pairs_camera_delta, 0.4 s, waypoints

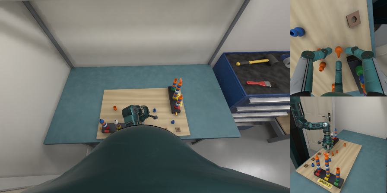R -23 161 850, 0 51 86, -76 56 -33, 42, tips 0 -29 152, 25 15 152, -25 15 152. Base. Camera 867, 0 -51 -86

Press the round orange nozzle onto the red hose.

position x=+0 y=+17 z=+27 rotation rx=-0.1 ry=+0.0 rz=+0.0 grip=-36 thumb thumb_x=+0 thumb_y=+20 thumb_z=-6 index index_x=-22 index_y=-13 index_z=-9 middle middle_x=+22 middle_y=-13 middle_z=-9 | base forward=+0 left=+0 turn_left=+0.0
